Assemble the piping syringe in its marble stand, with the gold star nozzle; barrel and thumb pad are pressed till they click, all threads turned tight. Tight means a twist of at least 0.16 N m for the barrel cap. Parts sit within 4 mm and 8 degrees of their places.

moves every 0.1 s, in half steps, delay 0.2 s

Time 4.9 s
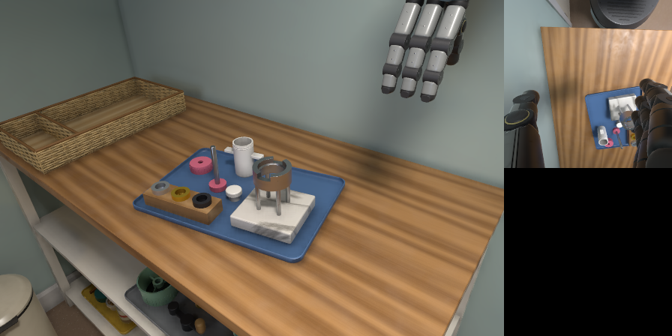C532 R568551407500600500433500426152t500408676i530590678m500590678r470590678e605412323

hold
Ri500503499r500503499
Ri500513494r500513494
Ri500520490r500520490
Ri500527483r500527483
Ri500521485r500521485
Ri500513490r500513490
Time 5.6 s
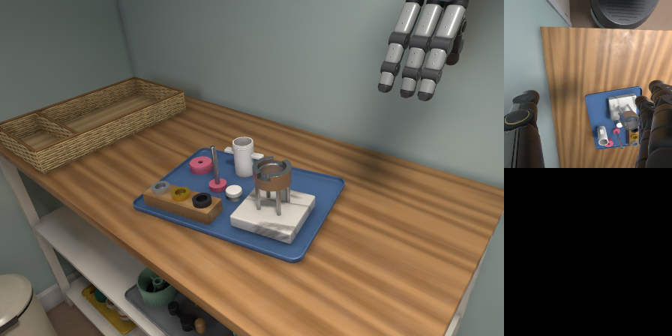C532 R568551407500600500433500426152t500407676i530611668m500590678r470611668e605412323

Ri500507494r500507494
hold
Ri500501499r500501499
B505500500
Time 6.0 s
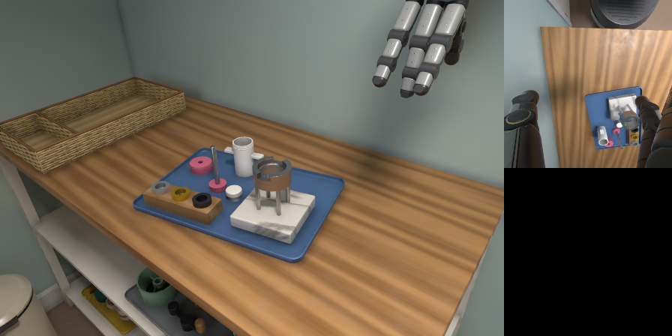C532 R568551407500600500433500426152t500407676i530624657m500590678r470624657e605412323

B517500500
B530500500
B534500500
B525500500
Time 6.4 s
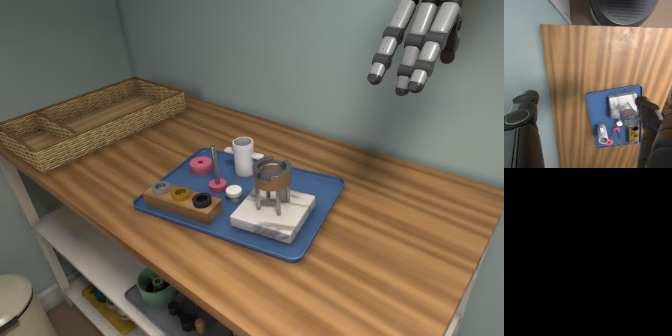C532 R564550411500600500433500426152t500407676i530625657m500590678r470625657e601411327

hold
hold
hold
hold
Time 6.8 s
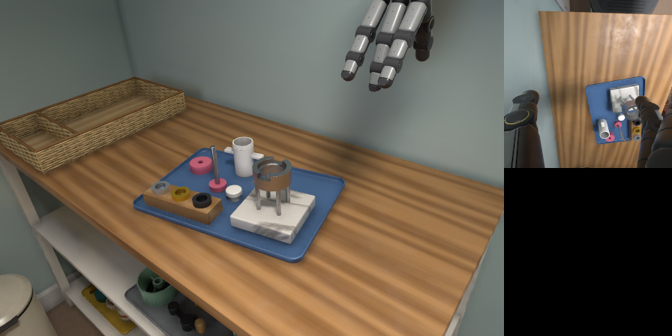C532 R559550415500600499433500426152t500407676i530625657m500590678r470625657e596412331

R474512511500502500500t500501500m500499500
R449522522500506500500t500505500m500495500
R423534535500516500500t500508500m500492500
R411540541500524500500t500510500m500491500
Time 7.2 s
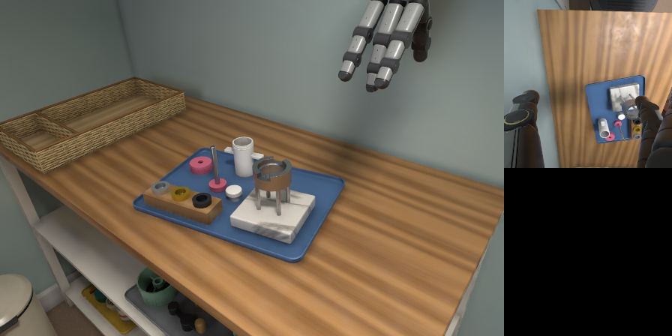C532 R554552417500600499431500427152t500409676i530625657m500588678r470625657e594413335

R405542540500532500500t500510499m500491499
R402544541502536501500t500509499m500490499
R402544541502540501500t500507500m500490500
R405542540502542501500t500506500m500490500
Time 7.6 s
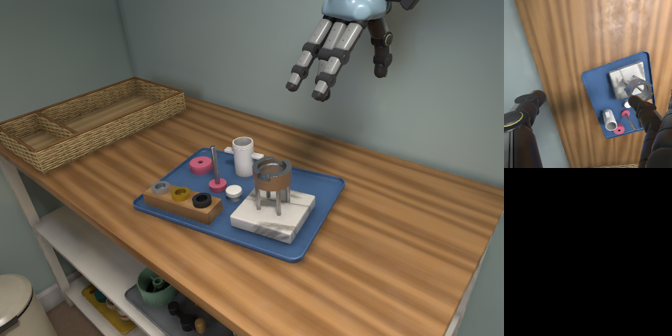C532 R536561426501600499418500443130t500422676i530625657m500575678r470625657e584422349

R405542540502544501500t500506500m500489500
R404542542502544501500t500507500m500489500
R404542542502542501500t500508500m500489500
R404542542504542502500t500508499m500489500
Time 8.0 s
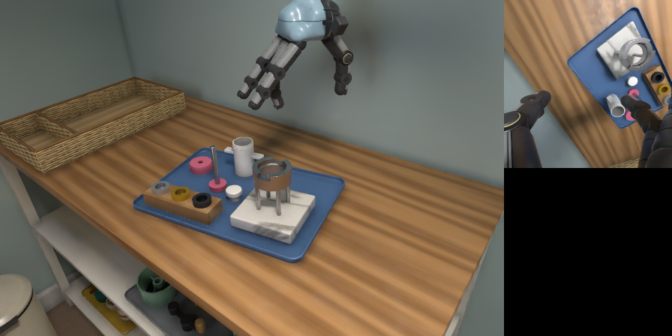C532 R517570435501600499404500471109t500429676i530625657m500562678r470625657e569432359

R404542542504540502500t500509500m500489500
R404542542502536501500t500509500m500489500
R407548541501530503500t500509500m500495500
R417554537501526503500t500509500m500495500
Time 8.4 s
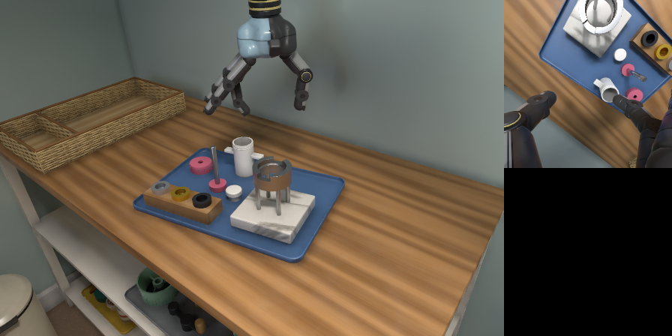C532 R497578444501600499400501499087t500438676i530625657m500548678r470625657e554446366

R442558524504516502500t500509500m500496500
R470556514t500509500
R491536505t500510500
Rt500508499i500497502m500486498r500497502
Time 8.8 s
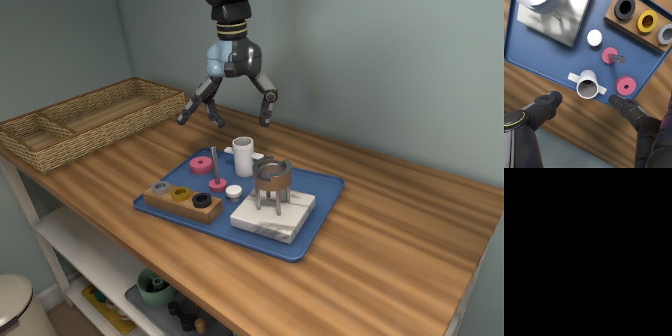C532 R485590449501600500401501511071t500449676i530625657m500543678r470625657e544459371

R500500500t500501500i500499500m500499500r500499500
Rt500501500i500501499r500501499
Rt500501500
R504504502
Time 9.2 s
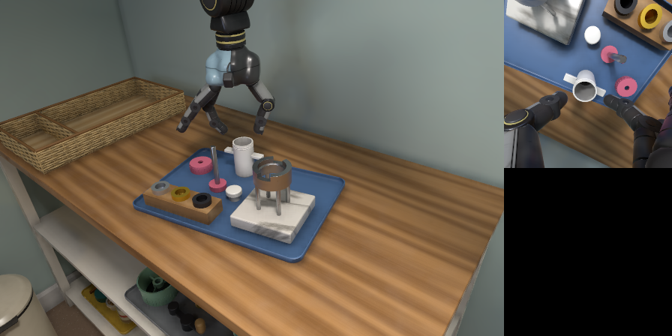C532 R484592449500600500401500511062t500454676i530623658m500539678r470623658e543460372

R506510502
R507520503
R505528504
R503530503
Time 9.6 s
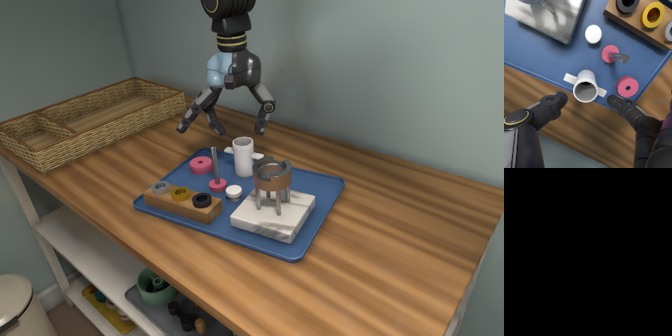C532 R485594450500600500401500511063t500455676i530625657m500541678r470625657e543461373

R501530503
R500526500t500503500m500497500
R501520498t500507500m500493500
R500510500t500510500m500490500
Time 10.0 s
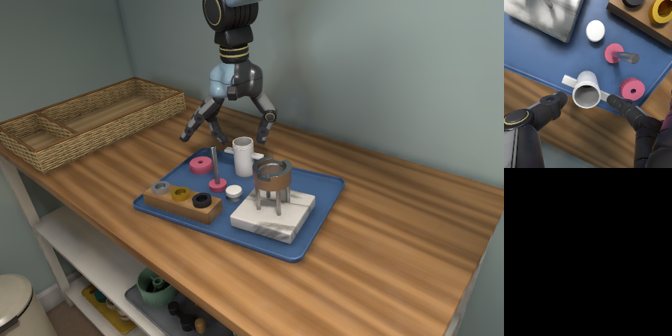C532 R486599450500600500401500511063t500455676i530625657m500541678r470625657e543464374

Rt500511500m500495500
Rt500509498i500497503m500487497r500497502
Rt500520494i500494505m500469489r500494505
Rt500531488i500493506m500452478r500492506
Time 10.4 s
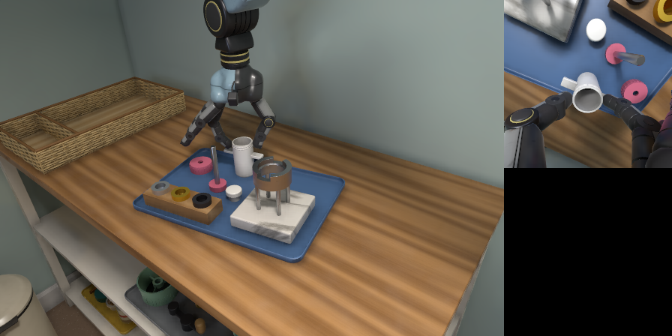C532 R486601450500600500401500511044t500465676i530624657m500533678r470624657e542465375

Rt500533486i500492506m500451475r500492506
Rt500533487i500492506m500452476r500492506
R501494498t500530489i500492506m500455479r500492505
R502470496500492500500i500492505m500456480r500492505
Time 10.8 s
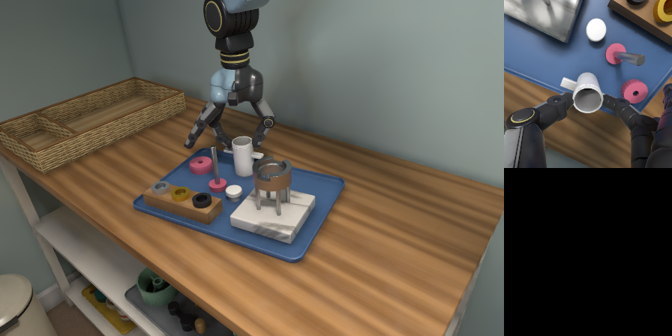C532 R486601450500600500401500511040t500467675i530615665m500530677r470614665e542465375

R503442493500482500500t500529490i500492505m500457481r500492505
R507416479498460499500t500528490i500492505r500494504
R514408460498438499500i500492505m500458481r500494504
R521414439498420499500i500492504m500458482r500493504
